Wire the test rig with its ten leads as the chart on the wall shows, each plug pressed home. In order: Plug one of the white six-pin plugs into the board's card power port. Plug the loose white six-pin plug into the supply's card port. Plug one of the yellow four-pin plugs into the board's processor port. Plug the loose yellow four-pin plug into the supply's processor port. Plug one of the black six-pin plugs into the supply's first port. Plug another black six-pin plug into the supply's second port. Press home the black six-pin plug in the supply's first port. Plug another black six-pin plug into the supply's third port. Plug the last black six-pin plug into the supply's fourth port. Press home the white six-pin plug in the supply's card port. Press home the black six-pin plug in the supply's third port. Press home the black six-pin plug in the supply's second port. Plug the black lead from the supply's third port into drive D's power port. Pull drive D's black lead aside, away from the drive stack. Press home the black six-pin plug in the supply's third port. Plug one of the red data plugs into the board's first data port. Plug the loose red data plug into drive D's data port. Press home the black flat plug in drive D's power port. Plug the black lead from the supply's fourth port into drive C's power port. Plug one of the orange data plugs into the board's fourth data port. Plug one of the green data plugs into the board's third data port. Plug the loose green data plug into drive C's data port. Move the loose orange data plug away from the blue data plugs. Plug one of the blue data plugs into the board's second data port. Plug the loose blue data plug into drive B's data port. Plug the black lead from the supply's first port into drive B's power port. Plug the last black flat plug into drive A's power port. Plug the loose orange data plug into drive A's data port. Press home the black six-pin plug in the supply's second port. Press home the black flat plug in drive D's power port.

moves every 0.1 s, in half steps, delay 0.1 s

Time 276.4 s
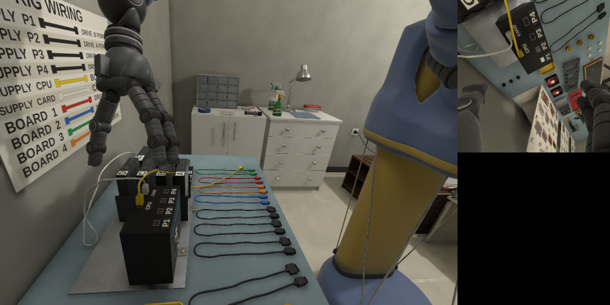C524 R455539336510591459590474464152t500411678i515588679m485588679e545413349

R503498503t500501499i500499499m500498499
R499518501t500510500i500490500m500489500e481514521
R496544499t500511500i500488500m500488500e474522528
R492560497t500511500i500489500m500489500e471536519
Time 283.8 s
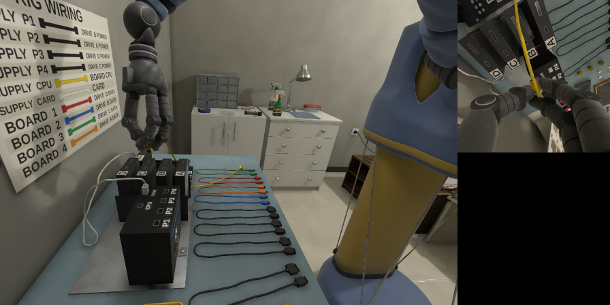C524 R451545368506594467589480459000t500491676i515516678m485502676e540416357

R492502606513502502500
R489508606511502500500
R485514602511502500500
R482524602510502502500
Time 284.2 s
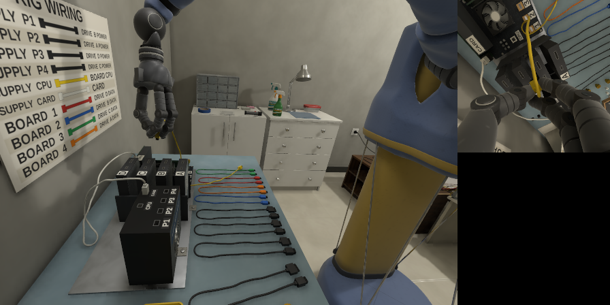C524 R449546391505597475588484456000t500491676i515516678m485502676e535421362

R479528599510500502500
R480530597510500502500
R479532596508500503500
R479532596508500503500
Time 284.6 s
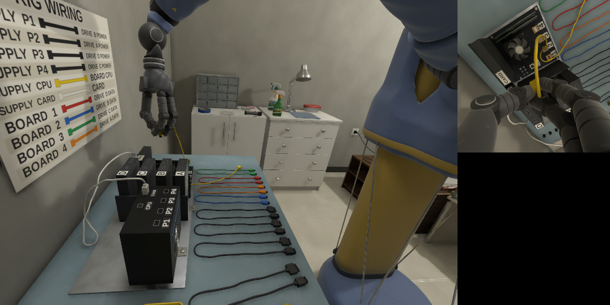C524 R444553412505598482588487455000t500491676i515516678m485502676e529430370

R482536590507500502500
R491548551499500501500
R504560504489500500500
R518556455483500500500
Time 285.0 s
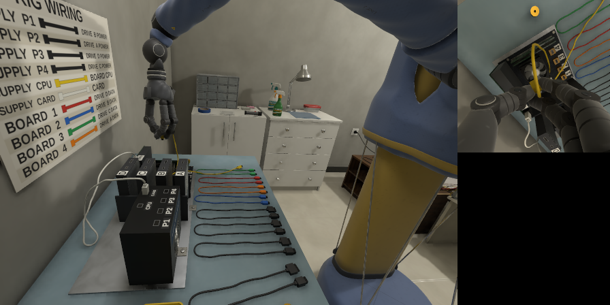C524 R440563426504598482589488455000t500491676i515516678m485502676e522440380

R526546424479500498500
R526540415479500498500
R522544422482500498500
R515548444486500500500
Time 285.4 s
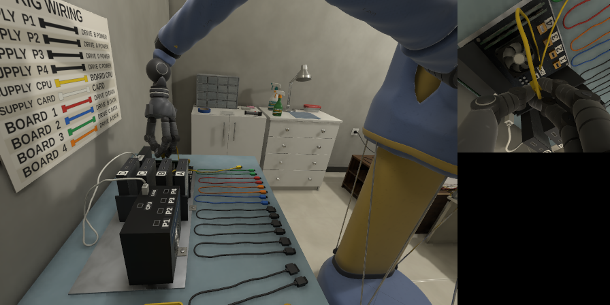C524 R445574411506595468588480457000t500491675i515516678m485502676e521443382

R509552466
R503552483497502500500
R502548490
R501528496
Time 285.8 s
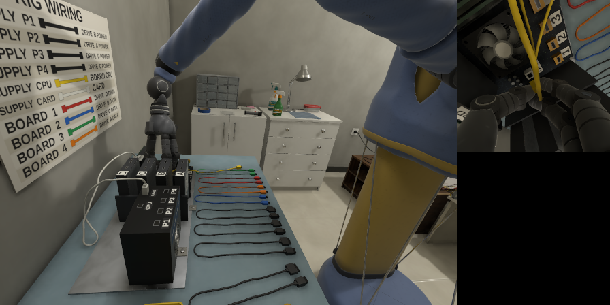C524 R446586404506593464588478458000t500491675i515516678m485502676e520447383

hold
hold
hold
hold
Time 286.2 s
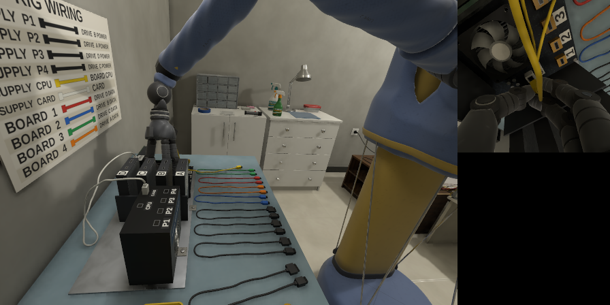C524 R446588403506593463588478458000t500491675i515516678m485502676e519449383

hold
R497502500503498494500
R494504500504498490500
R497502500503500492500
R500498500
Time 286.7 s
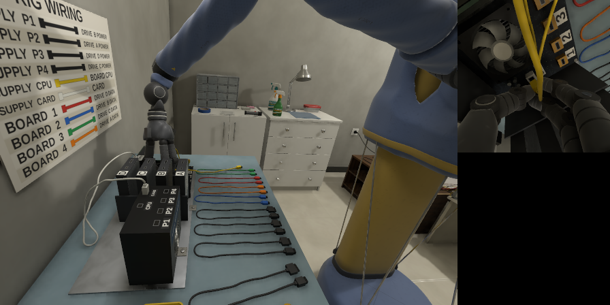C524 R445589403510593465587475458000t500491675i515516679m485502676e518451384

R500496500
hold
hold
R499498501
R499498501499498499500
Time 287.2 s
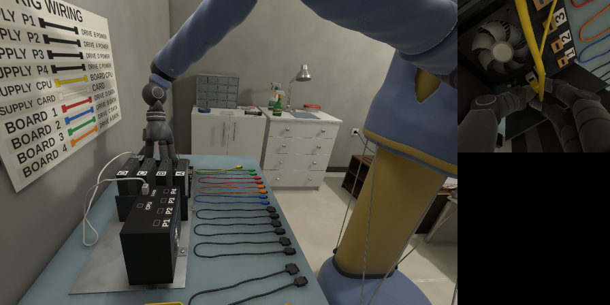C524 R445589403510593466587475457000t500491675i515516679m485502676e518452385

R499500501
R500502500
R499502501
R499502501
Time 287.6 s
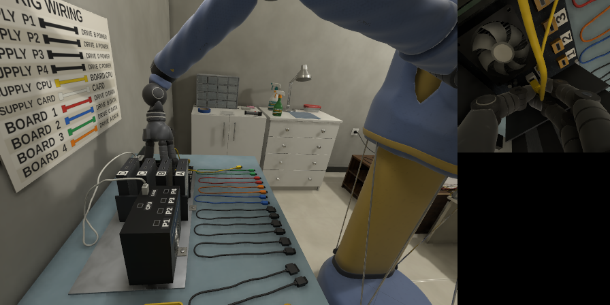C524 R445590403510593465587475457000t500492675i515516679m485502676e518452385

R499504501500498497500t500513494i500484494
R499506499
R499506499
R500506500
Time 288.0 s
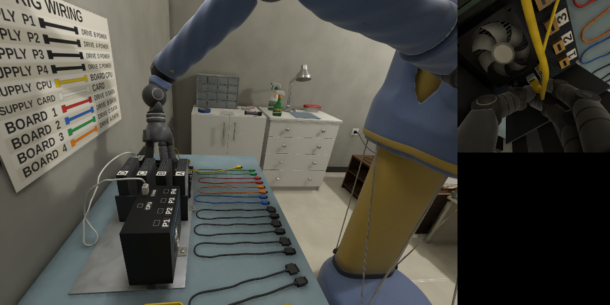C524 R445591403510593466587475457000t500492675i515517679m485502676e518453385

R499506501
hold
hold
R500506500t500518490i500477490m500486493
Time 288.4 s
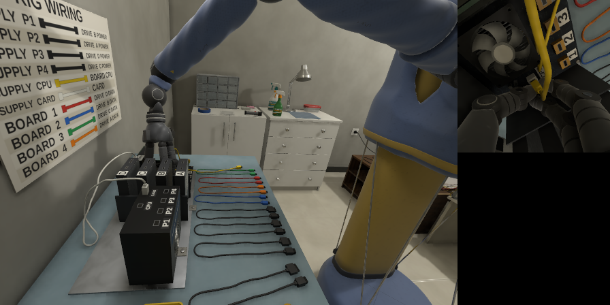C524 R445591403510593466587475457000t500493675i515517679m485503676e518453385

R499508499t500520489i500476489m500485492
Ri500475489m500484492
R499508501t500521488i500477490
R499510501
R497510500
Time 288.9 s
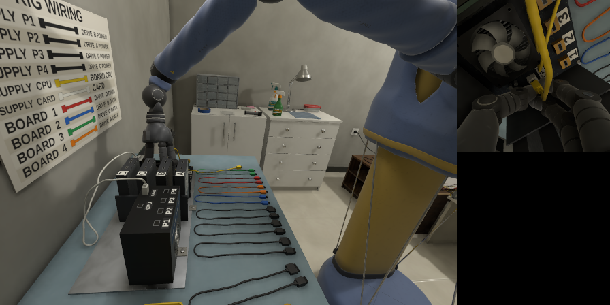C524 R445591403510593466587475457000t500494675i515517679m485502676e518454385

R497510500
hold
R499510499
hold
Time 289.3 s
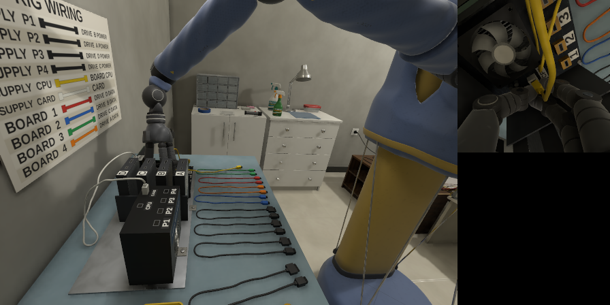C524 R444591403510593466587475457000t500494675i515518679m485502676e518454385

hold
R499504501t500514493i500483494m500489495
R499498501t500504498i500495499m500497499
Rt500499500i500501500m500501500
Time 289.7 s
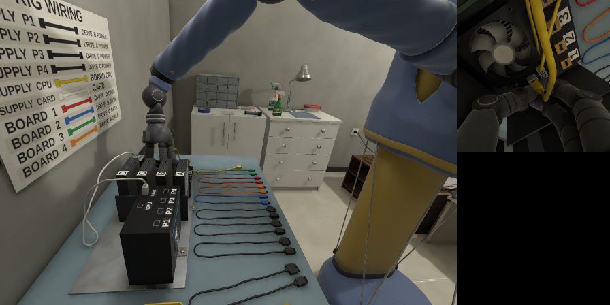C524 R444592403510593466587475457000t500494675i515518679m485502676e518454386

R500496500t500498500i500502500m500502500
R501492499t500496499i500502499m500502499
R503488500t500494500i500503499m500504500
R503482500t500484501i500508499m500514501
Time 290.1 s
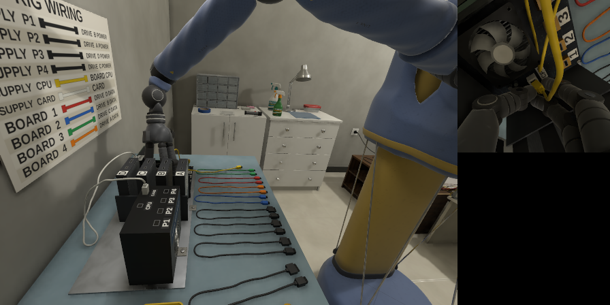C524 R445591403511593465587474457000t500493675i515522679m485505676e518453385

R503478500t500480502i500508499m500514502
R503478500t500480502i500504499m500511501
R501478499t500482502i500497500m500510502
Rt500486501i500494500m500510502
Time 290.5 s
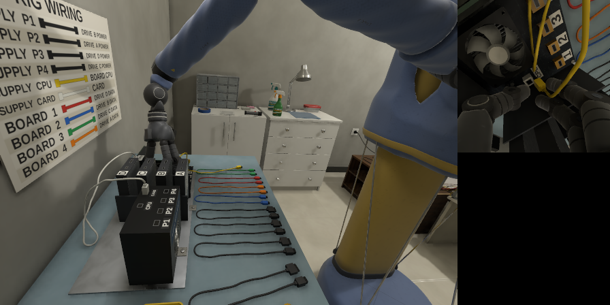C524 R447589403511593465586474457018t500481675i515529678m485514676e518451384

Rt500489501i500494500m500510502
Ri500496500m500510502
Rm500511503
Rt500492501m500512503
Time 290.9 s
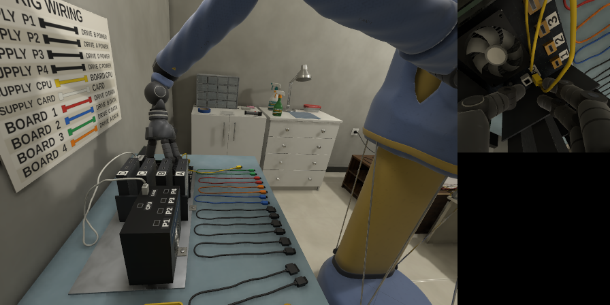C524 R447588404511593465586473457023t500475676i515523678m485517677e518451384

Ri500499500m500509503
R497492497499506501500t500506501i500495500m500500502
R504494496497518503500t500510500i500495500m500498501
R513498496496526501500t500506500i500495500m500495500
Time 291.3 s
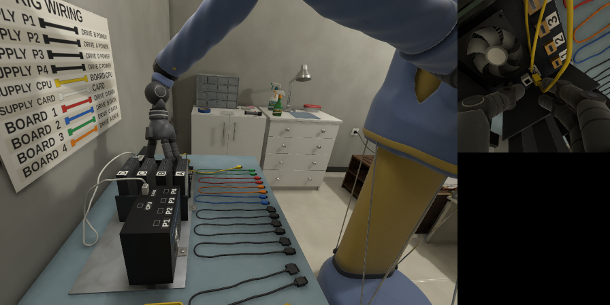C524 R447588404510593464585473455024t500474677i515521678m485519678e519450385

R514500495496528501500t500506500i500495500m500496500e500504492
R513502493496530501500t500507497i500494498m500495498e499512484
R509502492496530501500t500515494i500489496m500490496e500508486
R506502492497522503500t500501500i500500501m500502501
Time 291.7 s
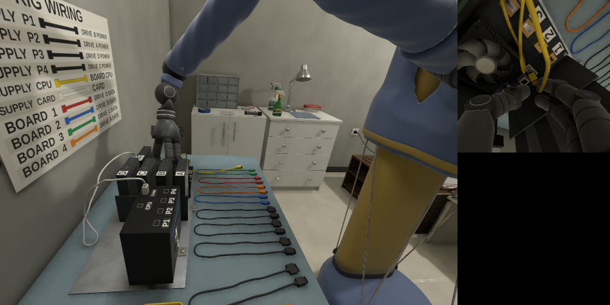C524 R449588403501591459575472440006t500484677i515514678m485512677e519448382

R504500493t500496502i500503501m500507503
Rt500493503i500505502m500511504
Rt500497501i500502500m500512504
Rm500513505
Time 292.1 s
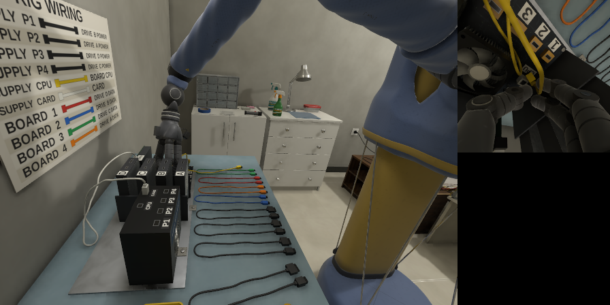C524 R449588403496590457569472434002t500485676i515513678m485507675e520447381

Rm500514505
R504498493500500500500m500515505
Rm500515505
R506496494501492501500m500516505
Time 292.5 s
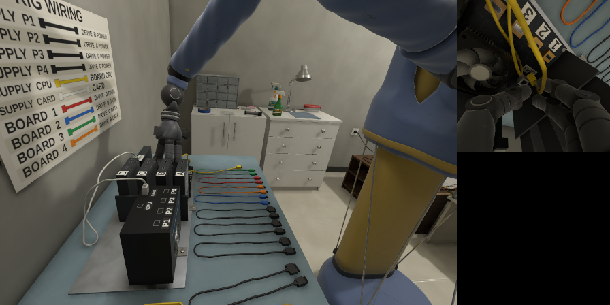C524 R449588403496590457569471434004t500485677i515514678m485508677e520447381

R504496496506478506500m500517504
R504496493507468510500m500517504
R503498489507466510500
R506500486508466509500m500514503
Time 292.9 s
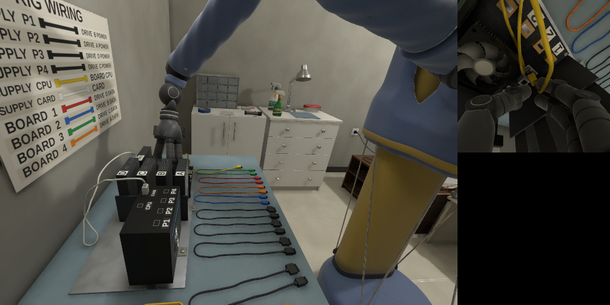C524 R449588404499591459578475443006t500484677i515514678m485513678e520448380

R506502486508468509500
R506506486507476507500m500515503
R506510489
R506510489m500515504
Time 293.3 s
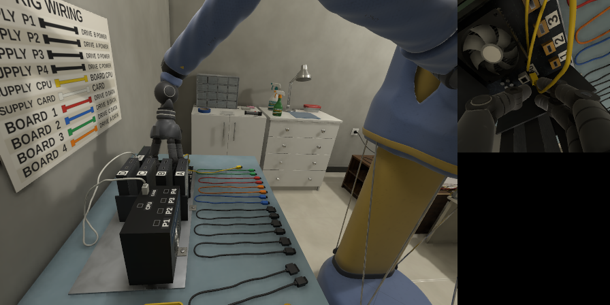C524 R449588403503593463590482461006t500484677i515514678m485513678e520448377

R504508487501500501500
hold
hold
hold
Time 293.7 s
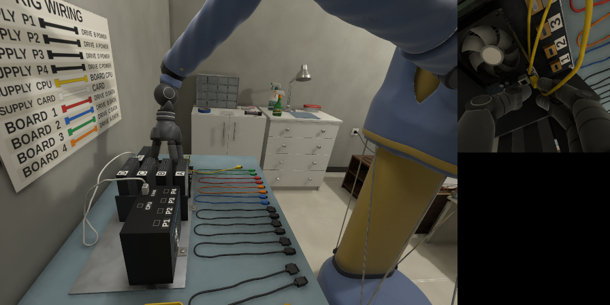C524 R450589403504593463591481462008t500484677i515514678m485515679e520449378

R504500490503492503500m500512503
R506498494503484506500
R504498499504480507500
R506496500503480506500m500510502
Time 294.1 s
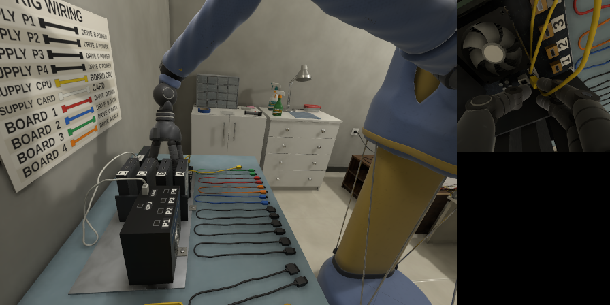C524 R450589403505593464593483468008t500484677i515514678m485516679e520450377

R506496500504482504500m500506501
R504496501504482504500m500502500
R503496500503480506500m500498500
R504498501503480506500m500494498
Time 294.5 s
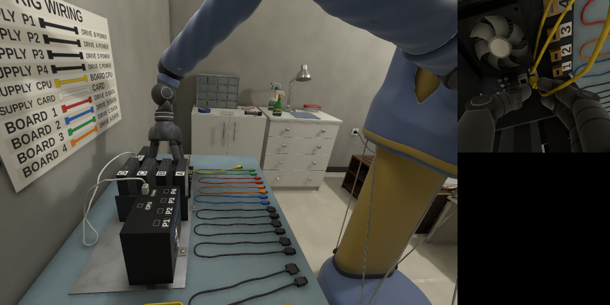C524 R450589403507594467597486482012t500484677i515514678m485524681e520451376

R504498501503482506500m500491498
R504496501501480504500
R504496501503480503500m500495499
R504498501504480504500
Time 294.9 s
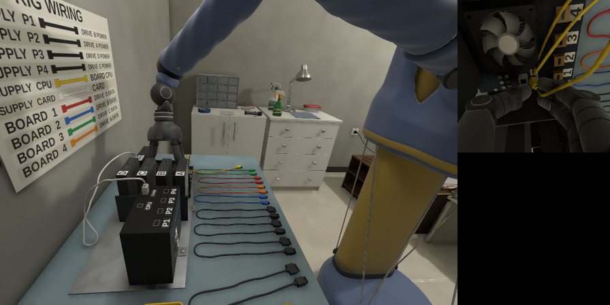C524 R451589403508595469599490497008t500484677i515514678m485516679e520451374

R503498500503480506500
R504498499503480506500
R506498500501480504500
R506496500501480504500
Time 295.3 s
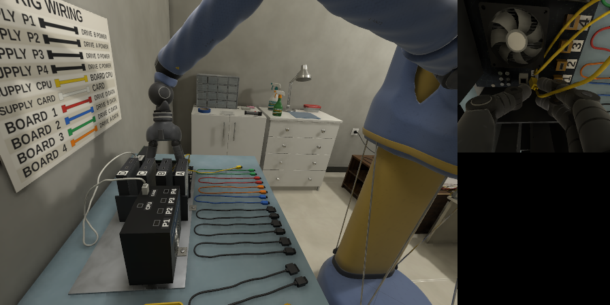C524 R451590403509596473599494512007t500484677i515514678m485514678e521451371

R506498500503480506500
R506496500504480504500
R504496499503480503500
R504496499501480504500
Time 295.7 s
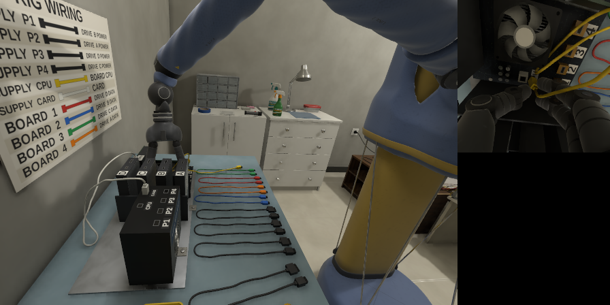C524 R452590403510597476596496526007t500484677i515514678m485514678e522451368

R506496500503480506500
R507496499503480506500
R506496497504480504500
R506498500503482503500
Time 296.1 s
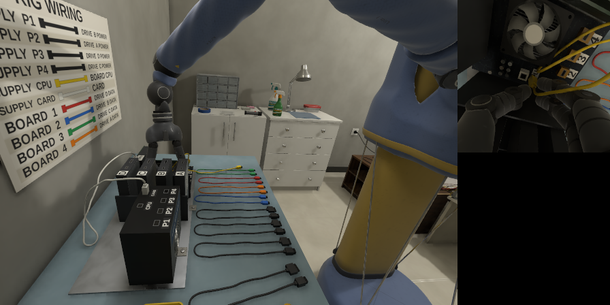C524 R452589403510597479591499541007t500484677i515514678m485514678e523450365

R504498501501490501500
hold
hold
R501498499507488496500
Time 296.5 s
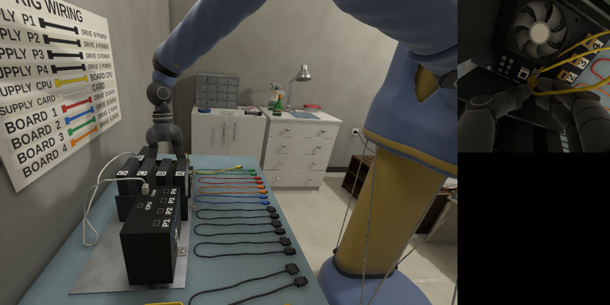C524 R453590403510598482588500548007t500484677i515514678m485514678e523451363

R500498497514476492500
R500498497513482493500
hold
R503496503
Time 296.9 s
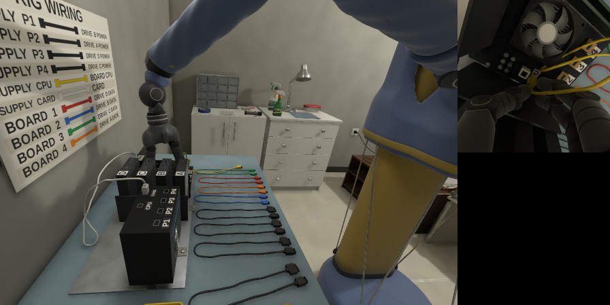C524 R453590402516598490582492557007t500484677i515514678m485514678e524452360

hold
hold
hold
hold
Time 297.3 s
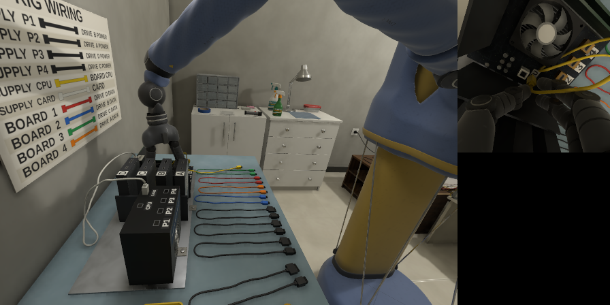C524 R453590402516598490582492557007t500484677i515514678m485514678e524452360

hold
R501498501
hold
hold
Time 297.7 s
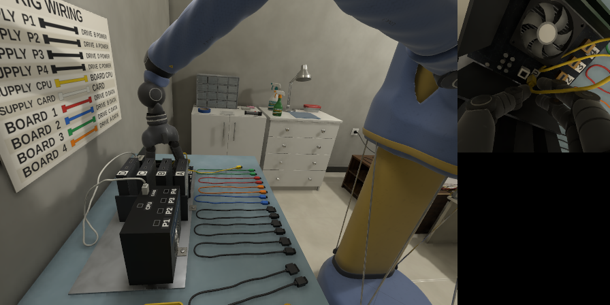C524 R453590402516598491582492557007t500484677i515514678m485514678e524452360

hold
Rt500505500i500496500m500494499
hold
Rt500505500i500496500m500495500
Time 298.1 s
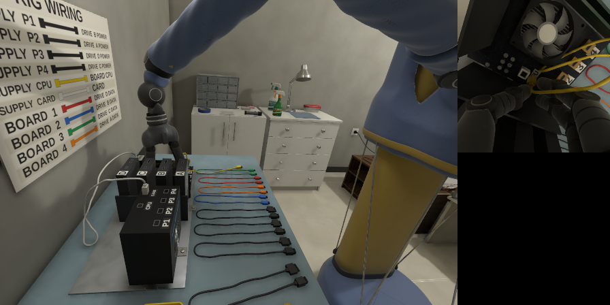C524 R453590402516598490582492557005t500485677i515513678m485513678e524452360

Rt500501500i500501500m500496500
Rm500496500
Rt500499500m500495500
Rt500504498i500497499m500499499
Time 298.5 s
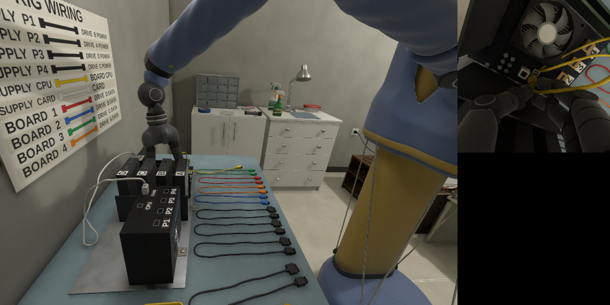C524 R453590402516598491582492557000t500488677i515513678m485507678e524452360

Rt500506498i500495499m500498499
hold
Ri500496499m500499499
Rt500504498m500498499
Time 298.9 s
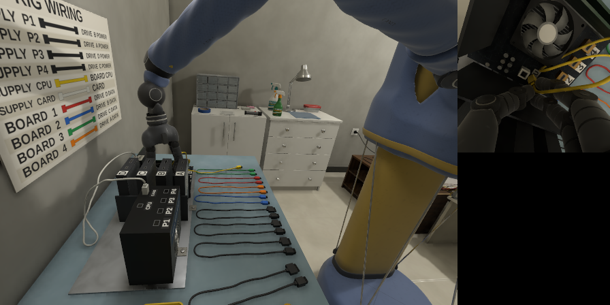C524 R453590402516598491582492557000t500491676i515512678m485505677e524452360

hold
hold
R501486504500502500500
R500476506499508499500
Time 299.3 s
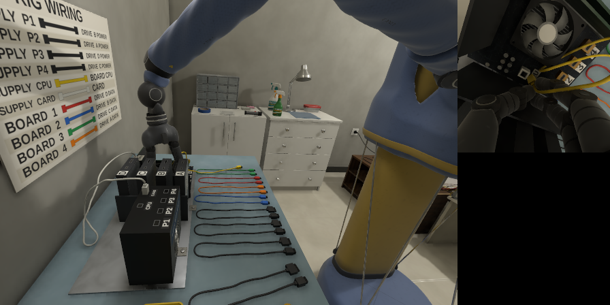C524 R453590402516598491582492557000t500491676i515511678m485505677e524452360

R497476506499520499500
R496484507499530496500
R494488506497534494500
R494490506497536494500i500497499
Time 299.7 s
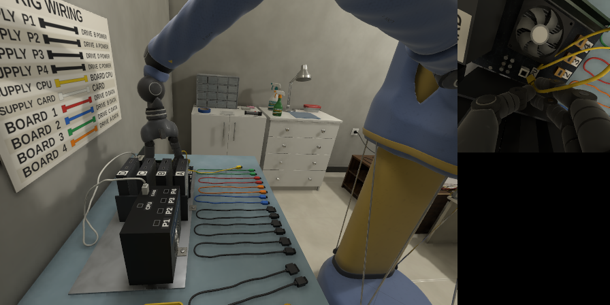C524 R452586403516598488588491546000t500492676i515511678m485505677e523450363

R494490506499538496500
R494490506497538497500
R496490504497536497500
R494494503496536496500
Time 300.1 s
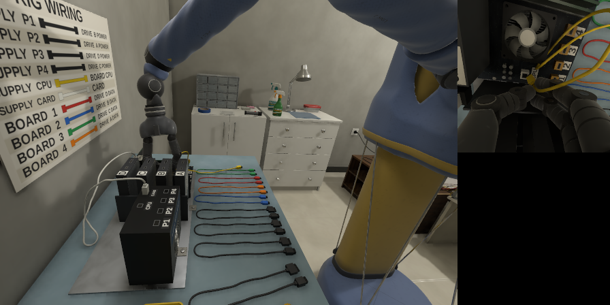C524 R450584403515597482597488520000t500492676i515511678m485505677e522449369

R493496501497536497500
R496498501497536497500
R496496501496536499500
R494500500494536497500
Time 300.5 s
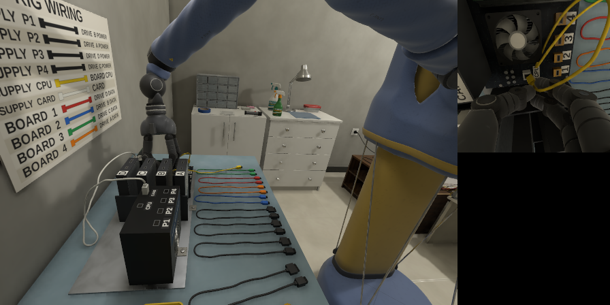C524 R448584403512596476599486493000t500492676i515511678m485505677e521448373

R494500500494536497500
R496502499496536499500
R497500500496536499500
R497498500496534499500
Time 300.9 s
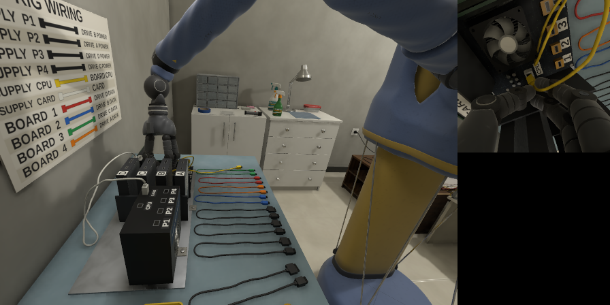C524 R446585403507595470593483467000t500492676i515511678m485505677e521447376

R497498500499522499500
R500498500
hold
hold
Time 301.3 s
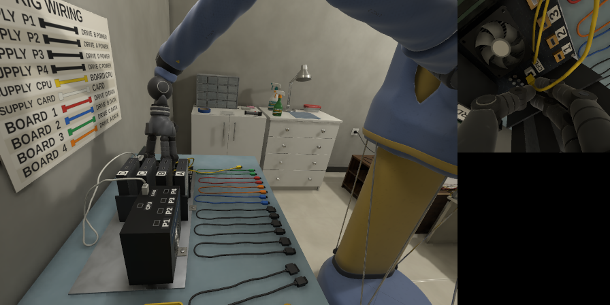C524 R445585403503595468586481452000t500492676i515511678m485505677e521445377

R504500501493510496500
R504502501489520491500
R503502503490516493500
hold
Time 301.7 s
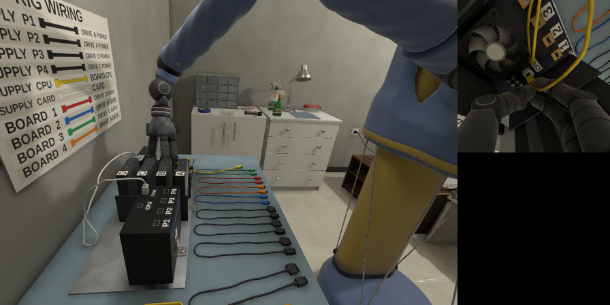C524 R446586403503593463581476446000t500492676i515511678m485505677e520447380

hold
hold
hold
hold
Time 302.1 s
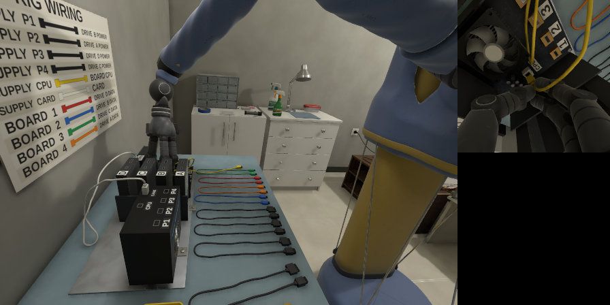C524 R446586403503593462580475445000t500492676i515511678m485505677e520448381

R503500503499502501500
R501504504496504501500
R503504503
hold
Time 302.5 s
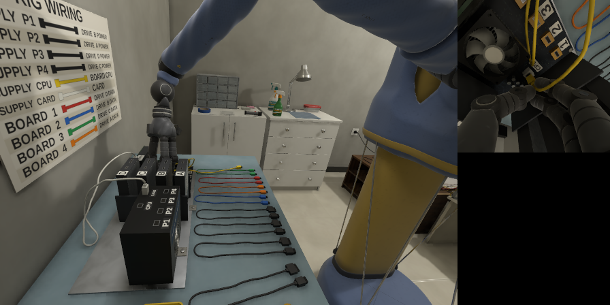C524 R445586403502592460579474444000t500492675i515511678m485505677e520448382

R501504501t500503499
R500506503
R501506501
R503506500
